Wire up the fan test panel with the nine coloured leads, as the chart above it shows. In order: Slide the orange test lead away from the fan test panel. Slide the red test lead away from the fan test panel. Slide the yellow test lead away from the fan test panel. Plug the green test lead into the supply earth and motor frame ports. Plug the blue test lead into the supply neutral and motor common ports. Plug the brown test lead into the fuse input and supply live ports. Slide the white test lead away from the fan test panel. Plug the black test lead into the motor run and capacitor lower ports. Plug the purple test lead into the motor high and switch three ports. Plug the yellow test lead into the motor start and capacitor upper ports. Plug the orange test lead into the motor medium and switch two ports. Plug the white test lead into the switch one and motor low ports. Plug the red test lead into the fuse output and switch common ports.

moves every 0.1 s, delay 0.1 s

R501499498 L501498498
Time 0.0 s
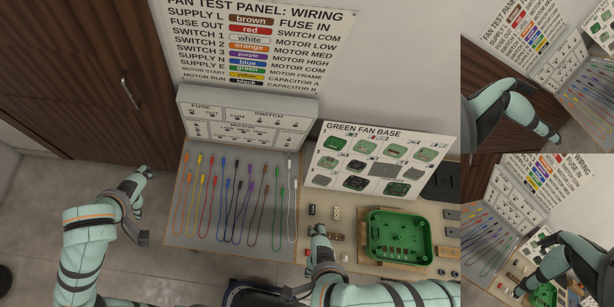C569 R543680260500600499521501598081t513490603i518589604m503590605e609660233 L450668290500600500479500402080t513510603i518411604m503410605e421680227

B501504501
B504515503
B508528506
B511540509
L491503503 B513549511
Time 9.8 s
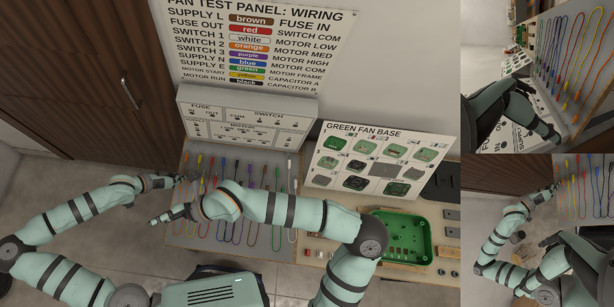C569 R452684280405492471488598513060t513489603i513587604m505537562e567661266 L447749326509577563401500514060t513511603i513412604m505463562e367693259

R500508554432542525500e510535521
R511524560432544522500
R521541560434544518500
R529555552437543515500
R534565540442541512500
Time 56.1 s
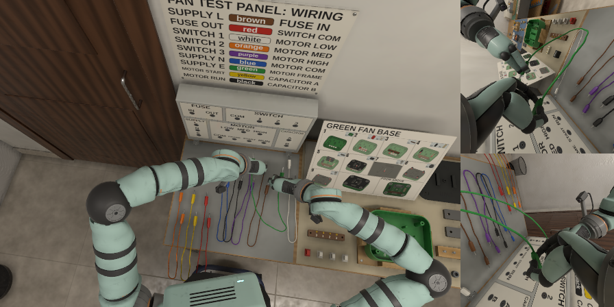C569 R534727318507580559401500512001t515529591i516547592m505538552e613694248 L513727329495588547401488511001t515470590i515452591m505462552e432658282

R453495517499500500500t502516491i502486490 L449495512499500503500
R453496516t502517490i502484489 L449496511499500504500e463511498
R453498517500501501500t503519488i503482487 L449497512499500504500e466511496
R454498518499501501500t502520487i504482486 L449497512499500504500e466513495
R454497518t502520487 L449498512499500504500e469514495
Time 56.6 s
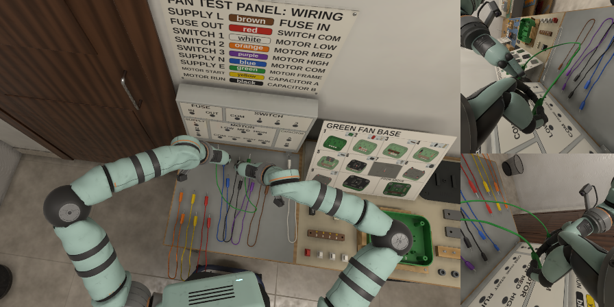C569 R509725328507582557401500513001t516529590i515547592m505538552e594691269 L486725336490588546402483512001t515471590i515452591m505462552e409662281

R454498518500500500500 L449499512499500504500
R457503519499500501500 L451503514499499504500e474520498
R461511520499500501500 L455511515499499504500
R477524519499500501500 L468524516499500505500
R496536517 L486535515499500505500t501484491i503515490
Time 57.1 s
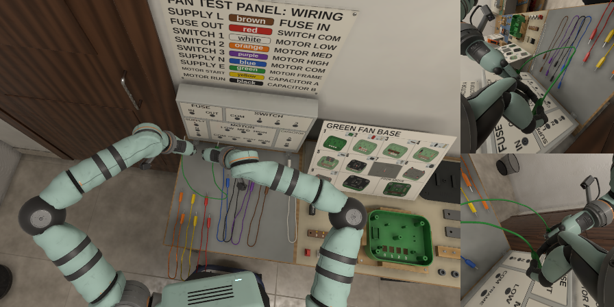C569 R482728340508584553401501513001t516529590i515547592m505538552e567695283 L456729344484588544404477512001t515471590i515452591m505462552e392673279

R512543514500500501500 L502542513499500504500t502482489i504516488
R521544511499501501500 L511544511500500504500e519515523
R523544509499501501500t502517490i504484489 L513545509500500503500e523514523
R522544508499500500500t501513493i503487492 L513545508500500503500
R521544509499500500500t500509496i502491495m500500499 L512544510500499503500
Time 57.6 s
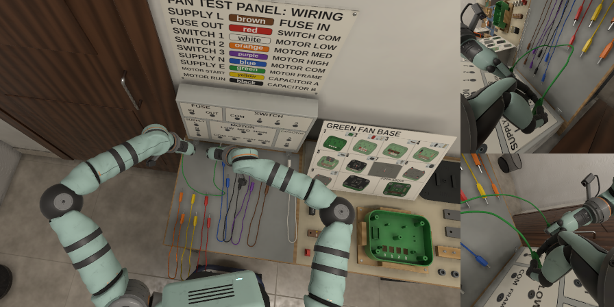C569 R489750347507586551401500514001t516529590i515547592m505538552e571708284 L458751351478588543405470513001t515470590i515452591m505462552e399679287

R521542510499500500500 L512543512500500503500
R519535513499500500500t500510495 L512537514500500502500
R515526516m500500501 L511527517500500501500
R509516516500501500500t501512494i501489494 L507516516501500501500e519520512
R504506513t502514492i501487492 L504506513e514512507
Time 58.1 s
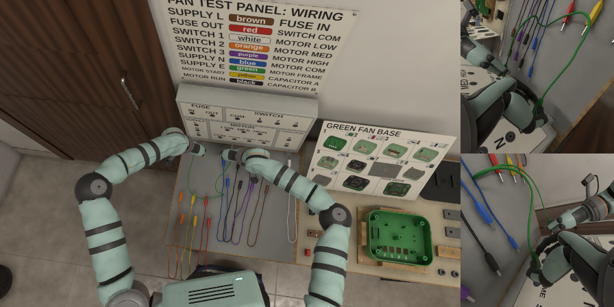C569 R499772355507587549401500514001t515529591i517547592m505538552e573722283 L464773359474587541407466513001t515470590i515452591m505462552e411693298

R502500507t502516491i503486490 L502500508
Rt502517490i504485489
Rt501512493i503489493m500500499 Lt501484491i503514490
Rt501510495i502491495 Lt500489494i502511493
Lt500493496i502507496
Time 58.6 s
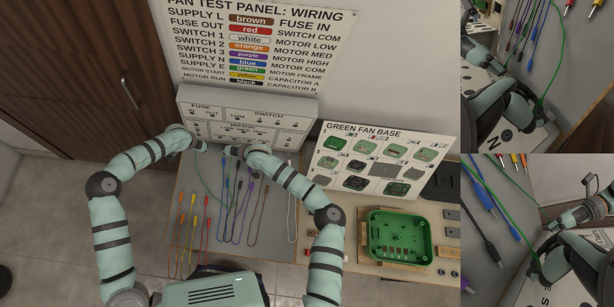C569 R500774359507587549401500514001t515529591i515547592m505538552e570724284 L465775364474587542407466513001t515471590i516452591m505462552e414695299

hold
Rt500510495m500500501 L501498498
R501498497 L502498498
hold
hold
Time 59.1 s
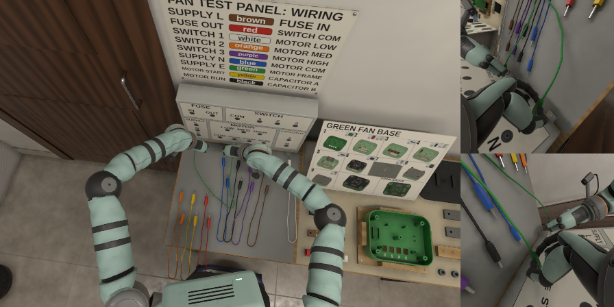C569 R501774359507587549401500514001t515529591i517547592m505538553e571724283 L465775364474587542407465513001t514471590i517452591m505462552e414695300

R500499500 L499497501
R499500502 L498496503
R500500502 L499497503
R501499502 L500498502
R500498502 L501498502
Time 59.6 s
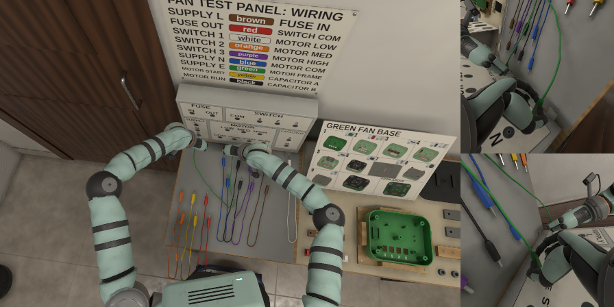C569 R501774360507587549401500514001t515529591i517547592m505538553e569724284 L464775365474587542407465513001t514471590i517452591m505462552e415696300

R500498502 L502497503
R501498503 L502498503
R501498503 L502499503
R501498502
hold
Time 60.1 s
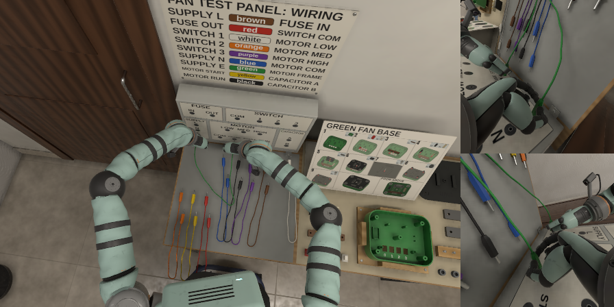C569 R501774362507587549401500514001t515529591i517547592m505538553e568725284 L465775367474587542407465513001t515471590i517452591m505462552e416698300

Rt502511494i501490493 Lt502490495i500509495
Rt502513493i501488492 Lt502492496i500507496
Rt503516491i503485490 Lt502490495i500509495
R501498501t503518490i504484489 L501499501t502488494i500511493
R502497503t503520488i504482487 L502500503t502490496i500509495
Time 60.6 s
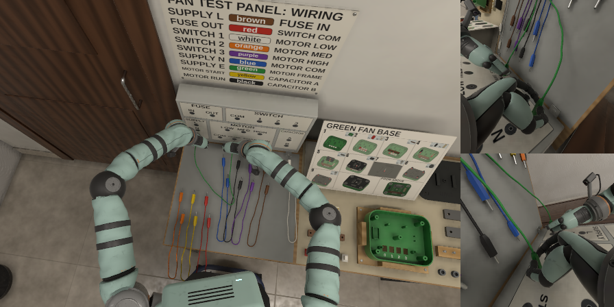C569 R500774362507587549401500514001t515529591i515547592m505538553e567725284 L465775367474587542407466513001t515471590i517452591m505462552e416698300

R502498505500500500500t503520487 L502501505t501488494i500511493
R502499505i504481486 L502501506t501486493i500512493
R503499504i504481486 Lt501484491i501514491
Lt502482490i502516490
Li502516489
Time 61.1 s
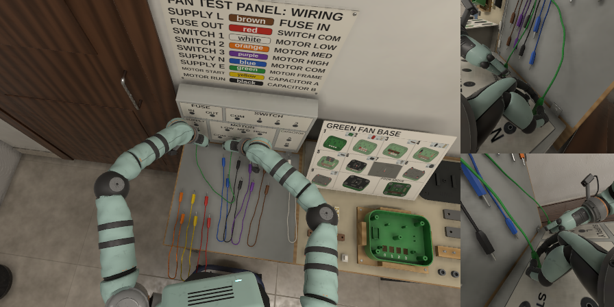C569 R500774364507587549401500514001t517529590i516548592m505538553e565726285 L466776369474587542407466513001t516471590i517452591m505462552e418700301

hold
hold
R501498499t501514492i503486491 L500498500t501487493i502512492
R500498498t500504498i501495498 L500498498t500496498i500504498
R500498497t500499500i500501500 Lt500501500i499500500
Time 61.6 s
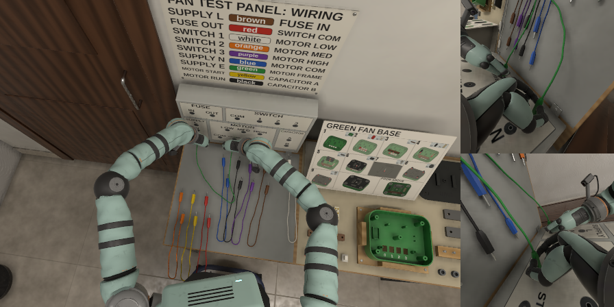C569 R500774364507587549401500514001t517530590i516548592m505538553e565726285 L466775369474587542407466513001t516470590i516452591m505462552e418700301

R501497495t500499500e501497500 L500498496t500502500i499499500
R501498490t501499500i500502500e506496500 L499498491t500502500i500498500
R500498485t501498499i500502499e510497498 L498498485
R499497484i500502499 L498497483i500499500
R500496486t499499500i499503500m500499502 L499496486i500498500m500500502
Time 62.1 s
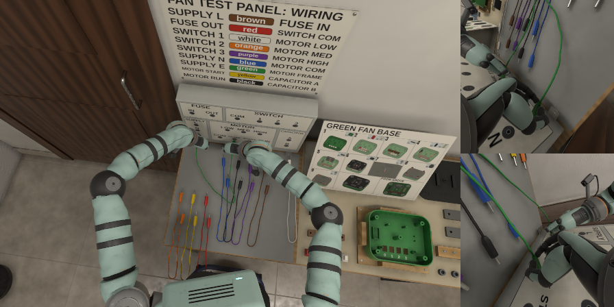C569 R500774360507587549401500514005t517527590i516550592m505538553e570723284 L465776365474587542407465513005t516473590i515450591m505462552e414696300

R501498491m500499506 L500498492m500501505
Rt498500500m500498506 L500499497t499500500
R500499499m500499506 Lm500500505
Rm500500504 Li500499501m500500505
Rt499503501i500497500m500501503 Lt500497501i500502501m500500505
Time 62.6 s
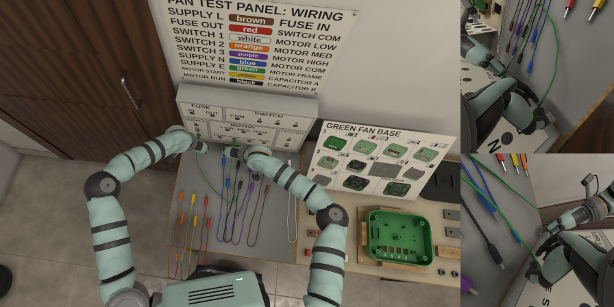C569 R500774358507587549401500514006t515526590i515553592m505536559e571722283 L465775363474587542407465513005t515474590i515448591m505463557e414695299

Rt500505501i501495500m500501502 Lt500495501i500504501
R500498499t500504500i501494500 L500498499i500505500
R500498500t500503500i501494500 L500498500t499496500i500506500
R500499500t500503500i501495500 L501499501t500497500i501506500
R501499500i501495499 Li501505499
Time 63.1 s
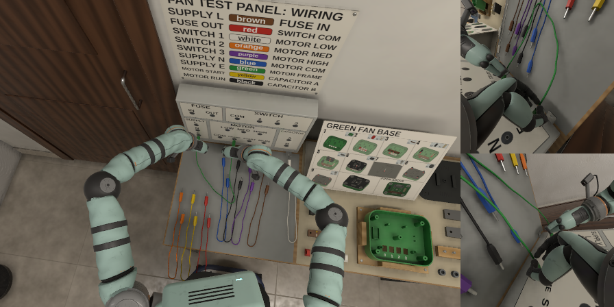C569 R500774358507587549401500514000t515530591i516547592m505537562e571722284 L465775363474587542407466513000t515469591i515452592m505463562e414695299

R501498500t500504500i500496499 L500498500t500497500i501505499
Rt500504499i500495498 Lt500496499i501505498
R501498500t500505499 L500498500t500495499i500503498
R501499501t500501499i500499499 L500499501t500492495i501508494m500500499
R501499501t501508495i502492495m500500499 L501499502t502485490i503515489m500500497
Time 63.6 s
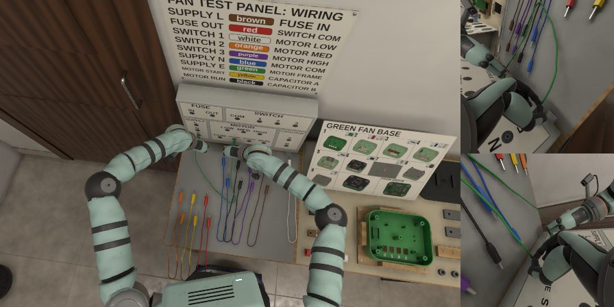C569 R500773358507587549401500514000t515533592i516543592m505537562e571723284 L465775363474587542407466513000t515467591i516456593m505463562e414696299

R501500503t502516489i503486489m500500497 L501499504t503480485i504520483
R502501506t504521485i505482485 L501500505m500500497
R503501508m500500497 L502500507i504517486m500500497
R503501509m500500497 L502501509t502483488i504517486
R503502510 L501501510m500500497
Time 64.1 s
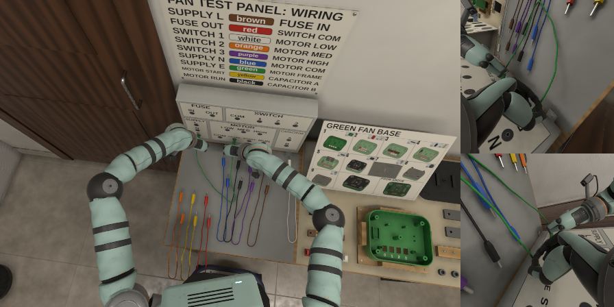C569 R500773360507587549401500514000t515533591i516542591m506537559e568724284 L465775365474587542407465513000t516465589i516458591m505463558e416699300

R503503509m500500497 L502501510
R503502508t503520486 L502501507m500500498
R503502508m500500498 Lm500500498
Rm500500498 Lm500500498
Rm500500498
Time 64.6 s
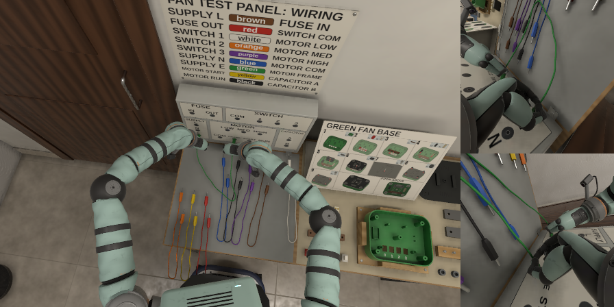C569 R500774361507587549401500514000t515533590i516542591m506537554e567725284 L465776366474587542407465513000t516465589i516458591m505463554e416700301

R503502507
R502500502t502514491i503489492m500500501 L501500502t501489493i502510492m500500501
R501499498t500501497i500502498m500500504 L500499498t499501499i500497498m500502503e498493498
R500498497t499492501i498512501m500500507 L500498498t498510501i498488500m500500505e500494499
R500497496t499490501i498513501 L501496498t499513502i498486501m500500505
R500494494t499489502i498512502m500500504 L502493496t499514503i498485502m500500504
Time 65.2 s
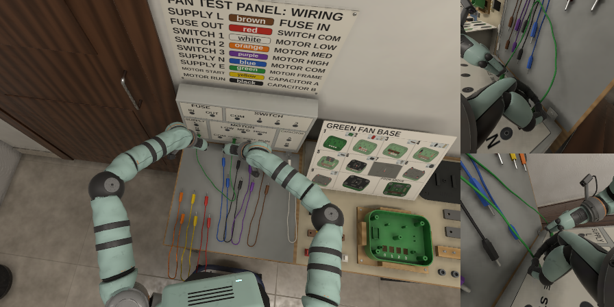C569 R500774361507587549401500514000t515530590i515548591m506537559e569723284 L465776366474587542407465513000t515469589i516452590m505464557e415697300

R500490491t500494500i499505500 L503490492t499506501i499494501m500500502
R499487485t500499500i500501500m500500502 L504486487t500501500i500499500m500500503
R497485479 L505484483i500502500
R495484469501499500500t500501500e515485496 L507483479501499498500
R493485460503498500500 L511483477503499496500
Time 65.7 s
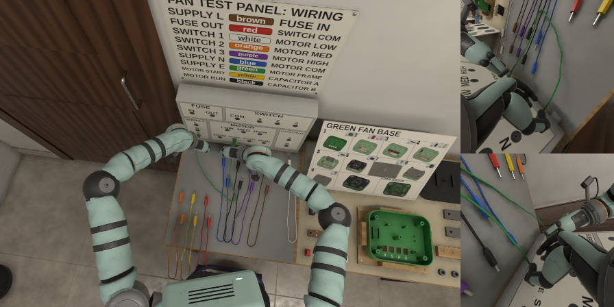C569 R499768353507586550401500514011t514523591i514556592m506537562e575717283 L467770360474587543407466512011t515477590i514444591m505464562e413689297

R493488454504497500500e509494498 L513485476505499494500e497479492
R492491453505496500500e517499493 L515488476506498492500
R492495458505496500500 L520492480507497491500e508481494
R492498465504496500500 L525495484508497491500e521483498
R493501477503497500500 L526499489506498492500e520491501
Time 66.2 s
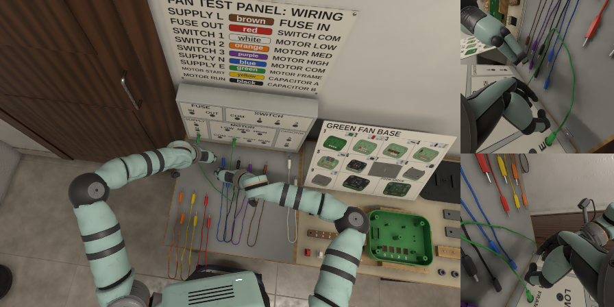C569 R494763330504581558400500508010t514523591i514556592m506537562e584716279 L476764349484584552403478505010t515477590i514445591m505464562e416676293

R496506491503498500500 L525506493505499492500e500518509
R497508500 L522509498506498492500e484539514
R497510503502499499500 L518510504506497491500
R498514504503498499500 L514513507507498491500
R500514505503498500500 L510513508507498493500
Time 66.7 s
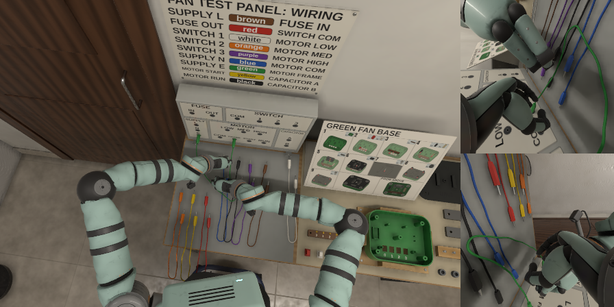C569 R492768328503578562400500505010t514523591i514556592m506537562e583722279 L489769348495580560400493500010t515477590i514445591m505464562e412694298

R501510503502499500500 L505510506505498495500
R501505501 L502506503503499497500
R500501500501500500500
hold
hold
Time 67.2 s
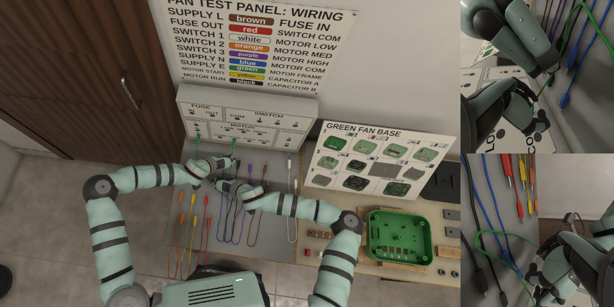C569 R492772330502577564400500503010t514523591i514556592m506537562e583725279 L491773351498577564400500498010t515477590i514445591m505464562e409702299

hold
R501504499500501500500 L501503500500501500500
R500509499500502500500 L501508499
R500513499 L500510499
R501515498 L500510499
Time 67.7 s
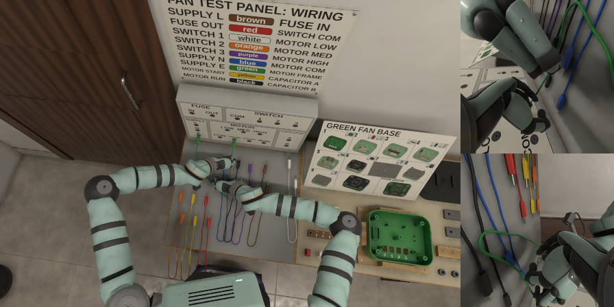C569 R492776330503577564400500505010t514523591i514556592m506537562e582727278 L492775351499577564400500499010t515477590i514445591m505464562e409704300

R502515499 L500511499
R504514499 L500512498
R508510498 L500513498
R511507498 L500514499
R507508498 L500512499
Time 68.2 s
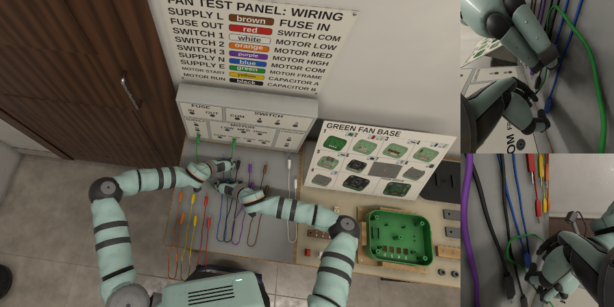C569 R495783330503577564400500505010t514523591i514556592m506537562e583733276 L492783351499577564400500499010t515477590i514445591m505464562e410711300

R502509498 L500509499
R500506499 L500506499
R500503499 L500504499
R500502499
L500501498500501500500
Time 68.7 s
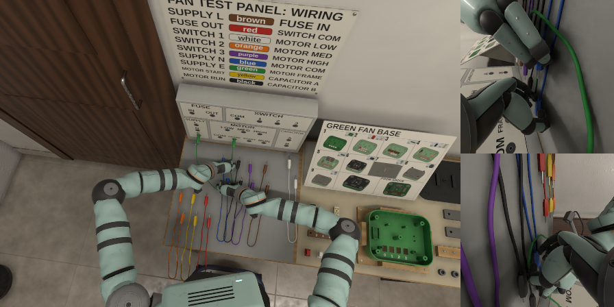C569 R496787329503576564400500505010t514523590i514556592m506537562e584735275 L492787351499576564400500498010t514477590i514444591m505464562e410716300

Rt501500500 Lt500497499i500503499m500500499
L500501499t501494498i501506498m500500497
Rt501502500i500497500 Lt501491497i502509496
Rt501504500i500495500 Lt502486494i503514493m500500497
R500502499i501495500 Lt502484493i503515492m500500497
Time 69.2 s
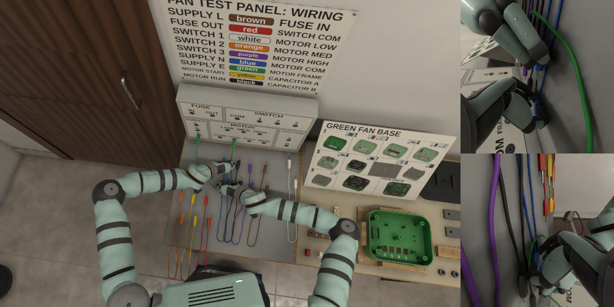C569 R496787329503576564400500505009t514524590i514555592m506537562e584735275 L492787351500577564400500499002t515471588i516449589m505464559e410716300

Ri500499500 Li503515492
Rt501503500 Lt502485492i502515492m500500497
Lt502484491i503516491
Rt501499500i501497499 Lm500500497
Rt501498500i500499499 Li503517490
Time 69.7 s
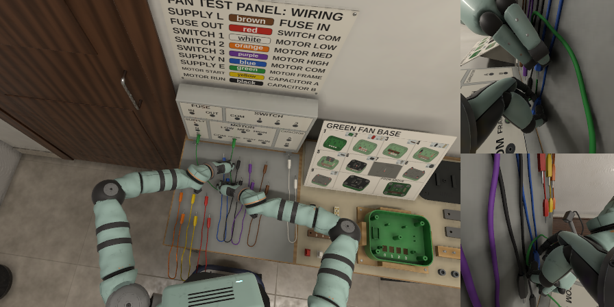C569 R496787329503576564400500505007t514527590i514555592m506537562e584736275 L492787351500577564400500499000t515469589i516450590m506464555e410716300

Rt501502500i501494500
Ri501495500 Lt502483490i503518490m500499499
Ri500497500
Rt501502500i500500499
Rt501502500
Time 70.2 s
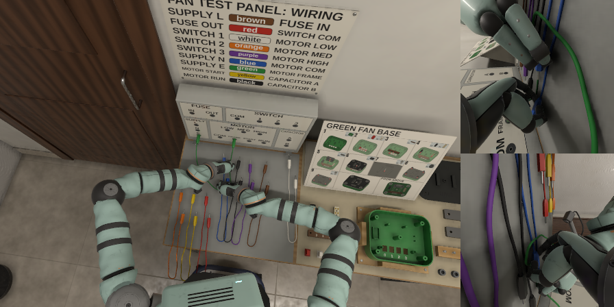C569 R496787329503576564400500505005t514528590i514555592m506537562e584736275 L492787351500577564400500499000t515469589i516451591m506463553e410716300

Rt501498500i501498499 Lt503482489i504518489
Rt501505497i502490496m500500498
Rt501501501i501496500m499500500
Rt501502501i500500499
Rt501499500i501498499m500500501
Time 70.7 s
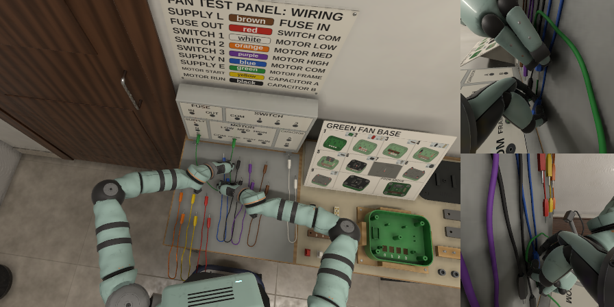C569 R496787329503576564400500505002t514530590i515553591m505537562e584736275 L492787351500577564400500499000t515469589i515451591m506463553e410716300

R501501499t502507496i502490495m500500498
R500500499t502514492i503483491
R501499499t503516490i504481489m500500497
R501499499m500500497
R501499499t502517489i503481488
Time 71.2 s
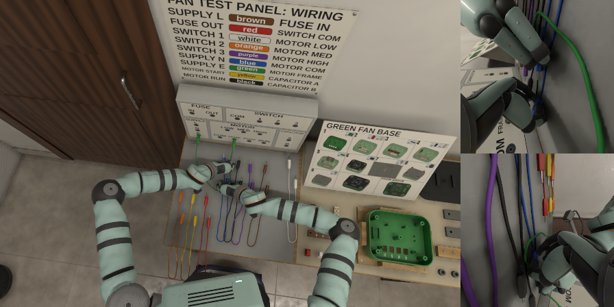C569 R496787329503577564400500505001t515531589i515552592m505537559e584735275 L492787351500577564400500499000t515469589i515451591m506463553e410716300

Rt502517489i504481488m500500497
Rt502518489
R500499499
Rt502518488i504480487m500500498
hold
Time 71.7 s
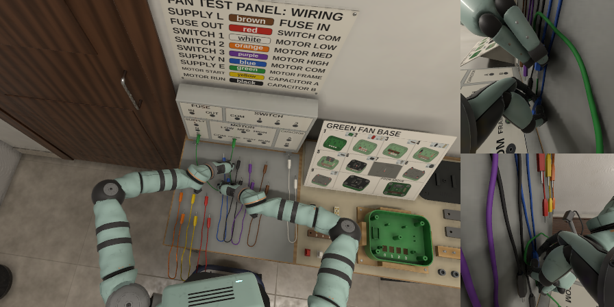C569 R496787329503577564400500505001t515531590i515551592m505537556e584735275 L492787351500577564400500499000t515469589i515451591m506463553e410716300

hold
Rt502519487i504480486m500501498
hold
hold
hold
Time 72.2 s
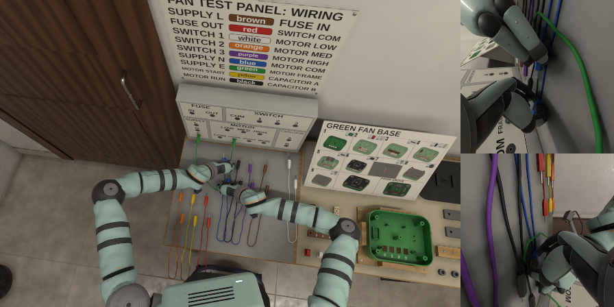C569 R496787329503577564400500505001t515531590i515551592m505538553e584735275 L492787351500577564400500499000t515469589i515451591m506463553e410716300

hold
L498501499
R503498499 L494500497
R506496498 L488499493
R507493497 L482496486
R505489497 L478492480
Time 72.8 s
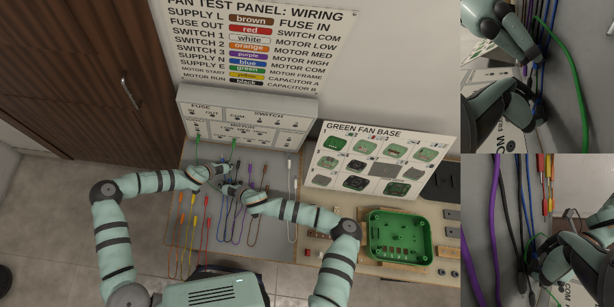C569 R498786329503577564400500505000t515531590i515551592m505538553e586734275 L488787349499577564400500499000t515469590i515451591m506463553e404715298

R501483501 L474484478
R498479506500501500500 L472477481499500499500
R493480514497502500500 L476471496496503495500
R489482521495502501500t503514492i503486492 L483467513493506490500
R487485526495502501500 L489465526492507487500
